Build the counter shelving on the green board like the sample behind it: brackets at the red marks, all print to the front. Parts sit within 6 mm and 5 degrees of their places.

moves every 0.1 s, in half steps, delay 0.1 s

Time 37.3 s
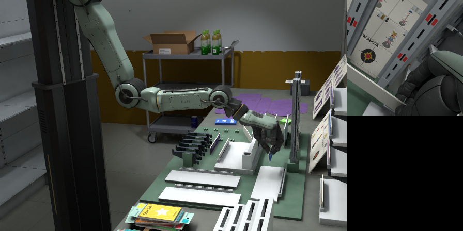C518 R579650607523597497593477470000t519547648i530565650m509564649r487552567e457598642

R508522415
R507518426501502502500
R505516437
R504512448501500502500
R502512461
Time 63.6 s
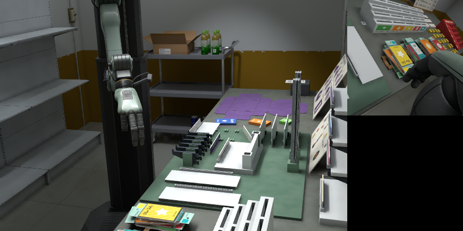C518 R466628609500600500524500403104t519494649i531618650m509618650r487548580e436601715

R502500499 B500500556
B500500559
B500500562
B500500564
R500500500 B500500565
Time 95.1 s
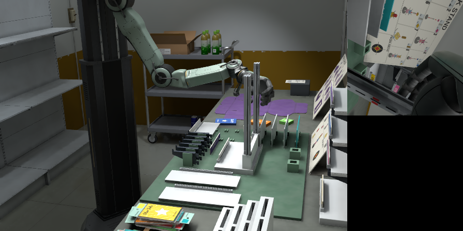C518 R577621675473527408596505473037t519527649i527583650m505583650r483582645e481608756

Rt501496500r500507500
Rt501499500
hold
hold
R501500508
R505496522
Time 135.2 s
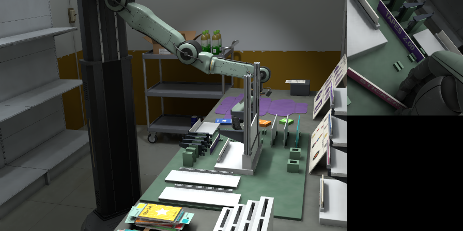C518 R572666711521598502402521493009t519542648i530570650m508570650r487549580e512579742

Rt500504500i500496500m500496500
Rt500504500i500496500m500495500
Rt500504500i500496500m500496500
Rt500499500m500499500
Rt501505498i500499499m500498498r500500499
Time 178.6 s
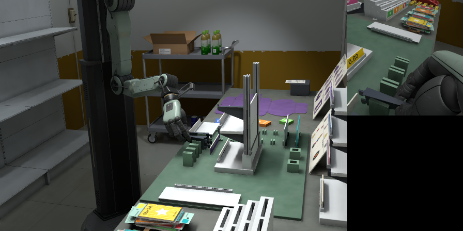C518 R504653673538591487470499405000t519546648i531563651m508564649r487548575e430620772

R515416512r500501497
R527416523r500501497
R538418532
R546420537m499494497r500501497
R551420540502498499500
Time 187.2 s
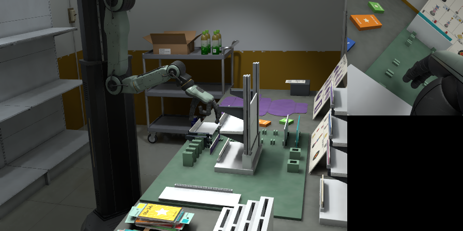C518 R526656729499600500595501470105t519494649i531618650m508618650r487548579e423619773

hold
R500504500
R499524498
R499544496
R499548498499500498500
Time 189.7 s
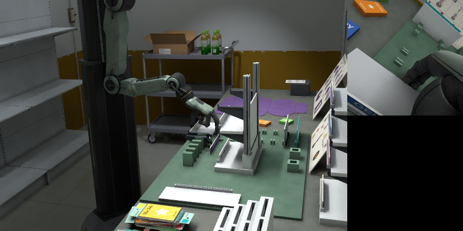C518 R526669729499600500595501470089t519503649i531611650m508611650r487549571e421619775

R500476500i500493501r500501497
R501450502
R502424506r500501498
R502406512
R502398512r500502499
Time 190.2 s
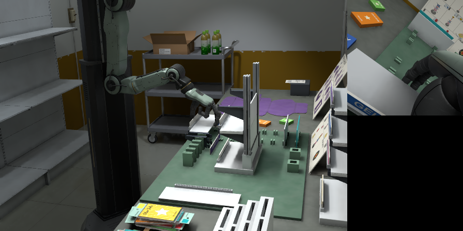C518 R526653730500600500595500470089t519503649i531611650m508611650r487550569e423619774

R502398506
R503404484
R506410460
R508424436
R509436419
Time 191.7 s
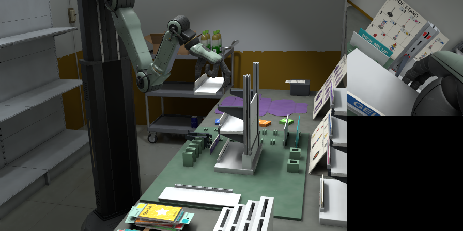C518 R533599674499600500595501470089t519503649i531611650m508611650r487552568e467604725

R547492419
R551504431
R546508441498502501500
R539508451
R532508462497500499500
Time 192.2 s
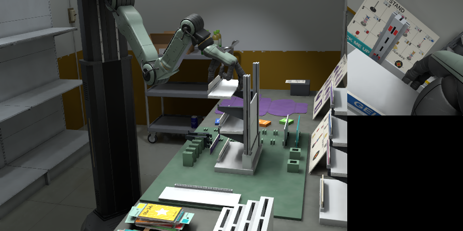C518 R545600655498600501595502469089t519503649i531611650m508611650r487552568e475594713

R526508470
R522506482
R516506492
R508504499
hold
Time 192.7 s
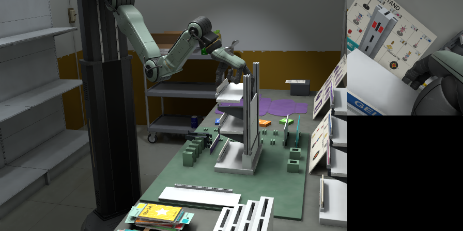C518 R550601650498600500595502470089t519503649i531611650m508611650r487552568e477591711

hold
hold
R506510498499500498500
R509518495499500496500
R507522496
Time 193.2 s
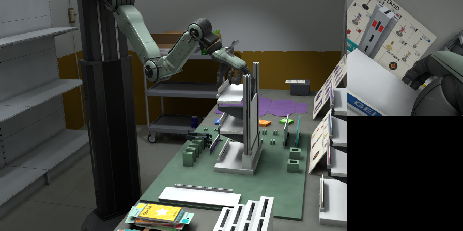C518 R551603650500600500595500470089t519503649i531611650m508611650r487552568e477592712

R505520496499500498500
R502516499
R500512500499500498500
hold
R500500500499500498500
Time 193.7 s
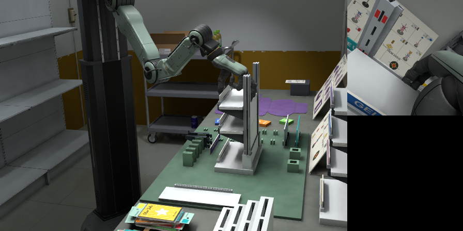C518 R552608649501600499595499470089t519503649i531611650m508611650r487552568e476594713

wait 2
R500500500t501513501i499494501m500493500
Rt500504500i500498500m500498500
Rt500499500i500501500m500501500
hold
Ri500501500m500501500
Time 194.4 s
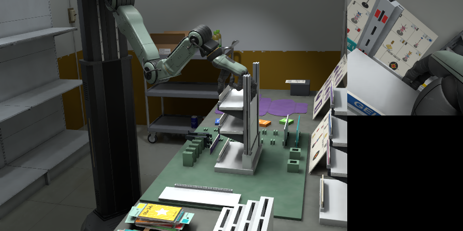C518 R552608649502600499595498470093t519501649i531612650m508612650r487552568e476594713

Rt500499500i500501500m500501500
Ri500502500m500502500
Rt500499500i500503500
R500496500
R498474501i500503500
R499448503t500502500i500501499m500498500r500497512
R497424503t500506500i500496499m500494500
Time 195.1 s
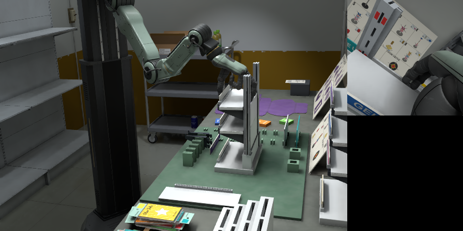C518 R552604649502600499595498470097t519499649i531616650m508614650r487552568e477592712

R495408504t500509500i500492500m500491500r500498509
R494400506t500511500i500490500m500490500
R497396509t500511500i500489500m500490500
R509402520t500511500i500489500m500489500
R525416536t500510500i500489500m500489500
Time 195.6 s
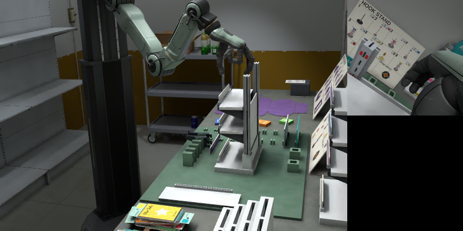C518 R551577651502600499595498470069t520513649i531602650m508601650r487549579e484581704

R549450553t500510500i500489500m500489500
R569482563501500502500t500509500i500489500m500489500
R578508569t500509500i500489500m500489500
R580518570t500509500i500490500m500489500
R580522568t500509500i500490500m500489500
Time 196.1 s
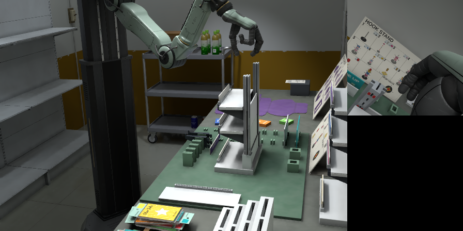C518 R568570668501600499595499470037t520528649i531584650m508583650r487549579e496577712

R577526567t500510500i500489500m500495500
R577532567t500505500i500495500m500495500
R576542563502500499500t500503500i500496500
R571554556m500499500
R565566550t500506498i499496499m500497499r500500499
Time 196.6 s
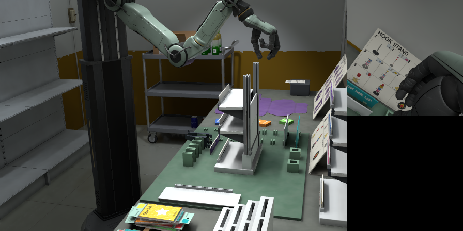C518 R589579686500600500595500470017t520538649i531573650m508573650r487549579e505579725

R558576542t500502500i500499500m500499500r500500501
R551586534t500504499i500498499m500498499r500500499
R542596524t500498501i500501501m500501501r500500501
R533600516t500499500i500501500m500501500
R525604506
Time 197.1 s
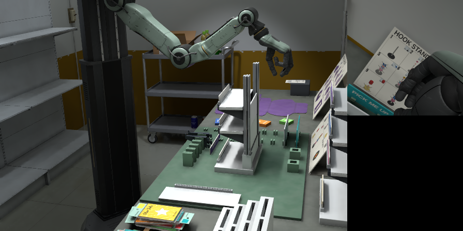C518 R604602696500600500595500470012t520541648i531572650m508572650r487548580e504584734

R520606502500500500500
R517602501
R517596501
R515584499
R512570498
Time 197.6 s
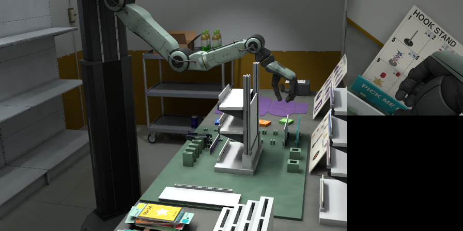C518 R610630697499600501595501470013t520540648i531572650m508573649r487549580e503587736

R508556497
R506544498
R504532499
R504520499
hold
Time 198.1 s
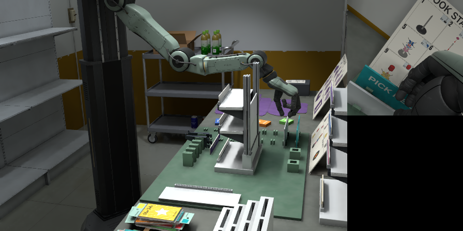C518 R612643697500600500595500470013t520540648i531572650m508573649r487549580e504586736

hold
R497500499
hold
R500500500
hold
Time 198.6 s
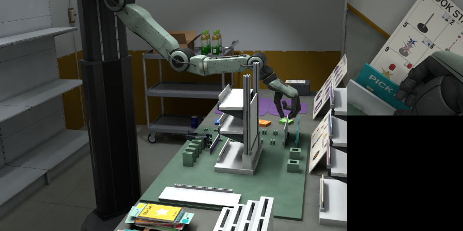C518 R612644697500600500595500470013t520540648i531572650m508573649r487549580e503586736

R500508500
R500522500
R502530499
R502530499
R500524500
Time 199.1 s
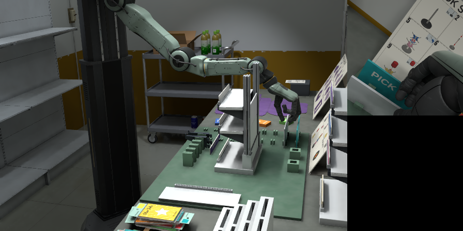C518 R613649697500600500595500470013t520540648i531572650m508573649r487549580e504586736

R498518501
R498512501t500502500i500498500m500497500
Rt500504500i500496500m500496500
R500502500m500496500
Rt500503500i500496500m500495500
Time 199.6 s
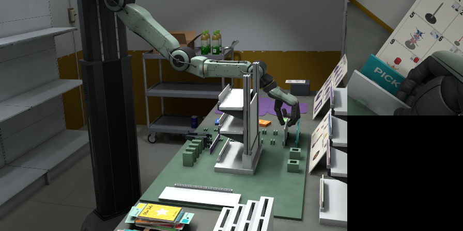C518 R612652697500600500595500470007t520543648i531569650m508569650r487549580e504586736

Rt500503500i500496500m500495500
Ri500496500m500495500
Rt500499500i500495500m500499500
Rt500502499i500499499m500499499r500500499
Rt501509498i499498499m499497498r500500497
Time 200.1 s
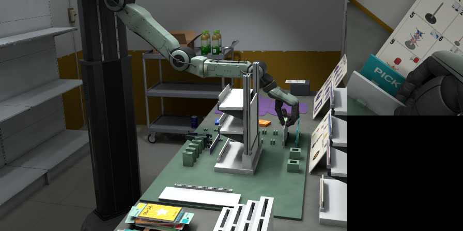C518 R613652697500600500595500470002t520543649i531564650m508565650r487549580e504586736

R500488500t501515495i498496498m499494497r500500496
R500464500t501515495i498495498m499493497r500500496
R497438497i499493497r500500496
R495422491m500492497r500500497
R489414480r500500497
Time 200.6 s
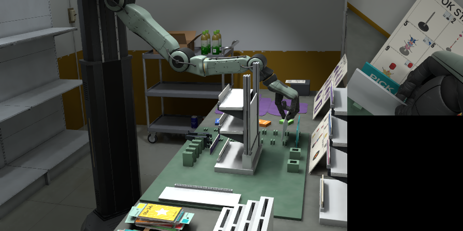C518 R612641696500600500595500470000t520547648i531565649m508564650r487549574e503587736

R480410465r500501497
R472412454
R471412451r500501497
R470412449
R473412450r500501497
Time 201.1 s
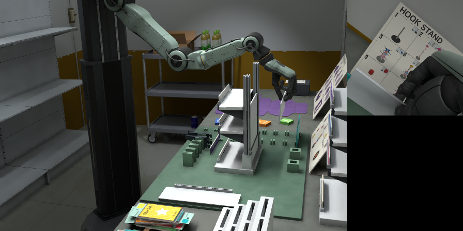C518 R604614683500600500595500470000t520546648i531565649m509564650r487550569e502584729

R472412453
R469412451
R467414450
R465416451
R461416452
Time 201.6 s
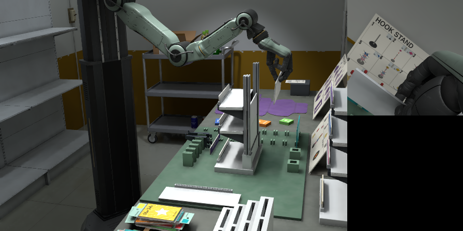C518 R596593671500600500595500470000t520546648i531565649m509564650r487551568e503576719

R459418452
R455420452500500500500
R451422453
R449424454
R449426454
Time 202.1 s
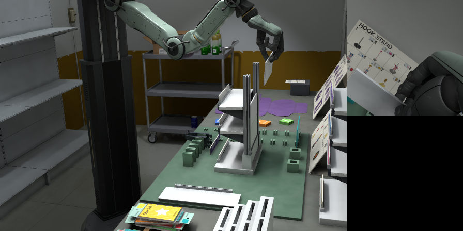C518 R583570658501600500595499470000t520546648i531565649m509564650r487551568e502566707

R449430456
R453434459
R456444464
R460458467
R468482475i498494498m499492496r500501500
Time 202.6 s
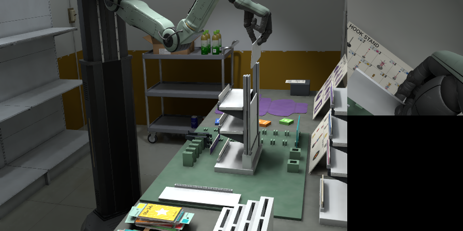C518 R570554647501600500595499470000t520546648i531565649m509564650r487551567e498557697

R482510483
R491524490
R499522498
R501514502
hold
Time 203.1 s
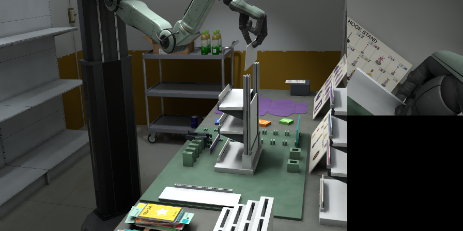C518 R567558645500600500595500470000t520546648i530565650m509564650r487552567e495559697

hold
hold
hold
R500502500497498497500
R501506502496494493500
R499510503495492491500
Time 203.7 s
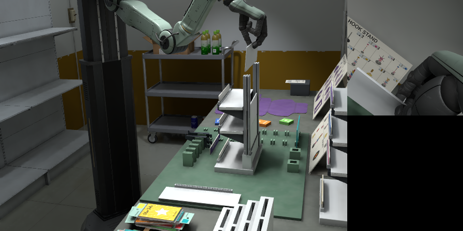C518 R567558645502600499596498471000t520546648i530565650m509564650r487552567e494561697

R498510501496494493500
R500512500
R500516500
R500518500
R500516500
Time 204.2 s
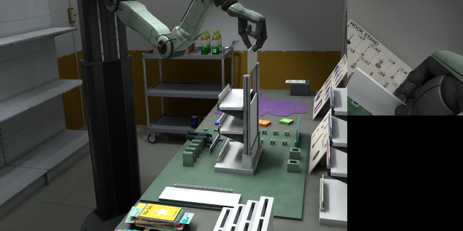C518 R567562645506600497596493474000t520546648i530565650m509564650r487552567e493566698

R500514500
R500514500
hold
hold
hold
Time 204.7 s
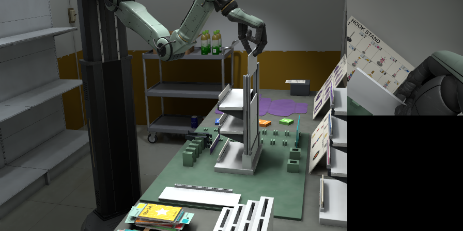C518 R568566645506600496596493474000t520546648i530565650m509564650r487552567e492567699

R498516501499500498500
R498538501
R500556500
R500566500500498500500
R500566500
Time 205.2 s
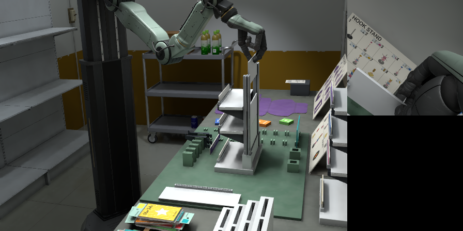C518 R567575645507600496596492475000t520546648i530565650m509564650r487552567e489574702

R500560500
R500548500
R500536500t500512496i499494498m498492495
R501524502
R501516502
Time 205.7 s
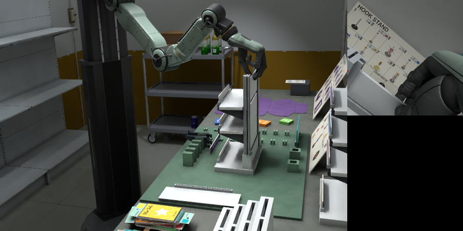C518 R568589645507600496597492475000t520546648i530565650m508564649r487552567e486580705

R500508500
hold
hold
hold
hold
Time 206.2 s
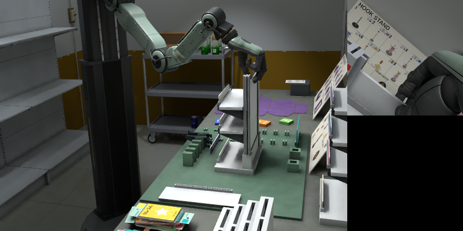C518 R568590645507600496597492475000t520546648i530565650m507564649r487552567e486581706

hold
hold
hold
hold
hold
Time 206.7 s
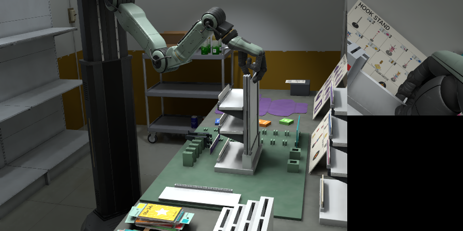C518 R568590645507600496597492475000t520546648i530565650m507564649r487552567e486581706

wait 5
Rt500509497i499496498m500495497
Rt500502499i500499499m500498499
Rt500499500i500501500m500501500
hold
Rt500499500i500501500m500501500
Ri500501500m500501500
Rt500497500i500504500m500503500
Rt500495500i500506500m500506500r500498504
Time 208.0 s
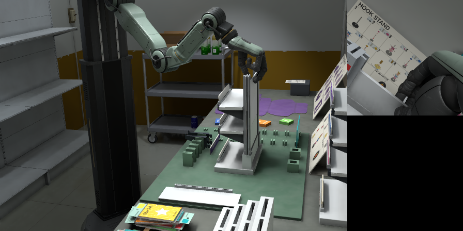C518 R568590645507600496597492475004t520544648i531567650m507566650r487552567e486581706

Rr500497507
Rt500498500m501504500r500497508
R500494500r500499507
R500474500r500500505
R498448501500502500500
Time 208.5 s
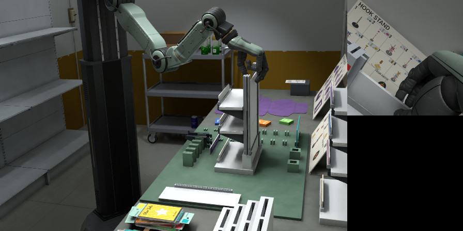C518 R568589645507600496597492475014t519540648i531573650m508572649r487548577e487580705

R493428504500506500500
R486422509502510499500r500500501
R470442518503522497500
R454472528505534496500
R445514537507542496500
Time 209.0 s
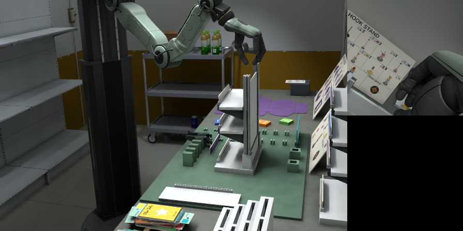C518 R563572648509600497592491462014t519540648i531573650m508572650r487548580e487579705

R437544540507546496500
R435564540507548496500
R436572542507550496500
R434576543507550496500
R434574543507550496500
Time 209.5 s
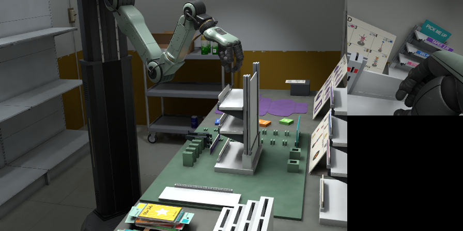C518 R546586659514599498565489425014t519540648i531573650m508572650r487548580e475600723

R434576543507550496500
R434576541508550497500
R434576543508548497500
R436576542507548496500
R434576543507550496500
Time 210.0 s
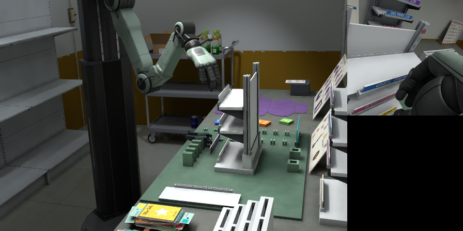C518 R526608672519598497518493402014t519540648i531573650m508572650r487548580e459614745

R435576540507550496500
R441580538508546497500
R446584535506540498500
R458586526504530499500
R469584521504522499500
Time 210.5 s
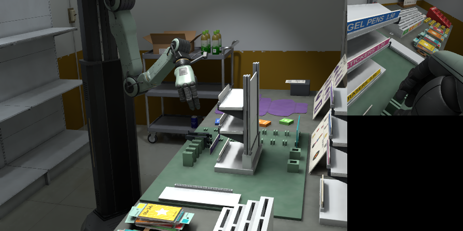C518 R512628681521598494480498402014t519540648i531573650m508572650r487548580e443619761

R479576513504516499500
R488564508502510499500
R493552504
R497542503500502500500
R498528501
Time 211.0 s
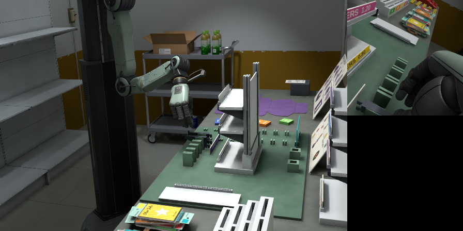C518 R508646684521598493470500405014t519540648i531573650m508572650r487548580e435620767

R500518500
hold
hold
hold
R500502500
R500518500
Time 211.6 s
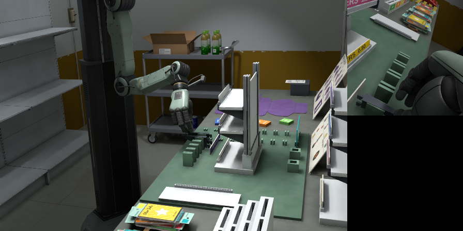C518 R508650684521597493469500405014t519540648i531573650m508572650r487548580e435620767

R500534500
R500538500
R500534500
R500524500
R500516500i500499500m500499500
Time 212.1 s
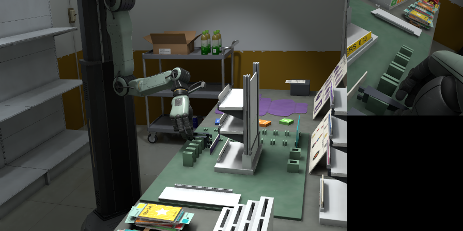C518 R508658684521597493470500405014t519540648i531573650m508572650r487548580e433620768

R500510500t500503500i500496500m500496500
Rm500496500
Rt500503500i500496500m500495500
Rt500503500i500495500m500495500
Rm500495500
